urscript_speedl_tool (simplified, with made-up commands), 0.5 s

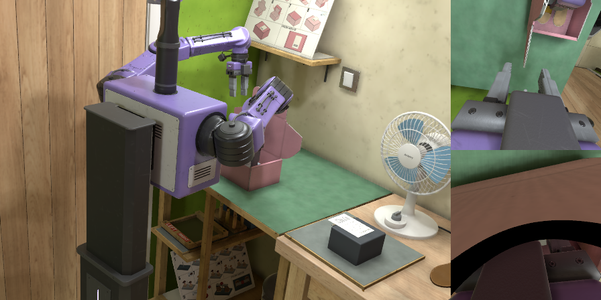R 164 807 1842, 0 100 0, 64 0 -77, 58. L 109 593 2023, 7 99 -12, -77 -3 -64, 47. Base. Camera 864, 4 38 92, 100 -10 0

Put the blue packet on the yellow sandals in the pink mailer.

right: speedl(in_tool([-0.001, -0.001, 0.005, 0.00, -0.01, 0.00]), a=5)
right: rq_move(52)
left: speedl(in_tool([0.000, 0.000, 0.000, 0.00, 0.00, 0.00]), a=5)
left: rq_move(127)
set_base([0.000, 0.000, 0.000])
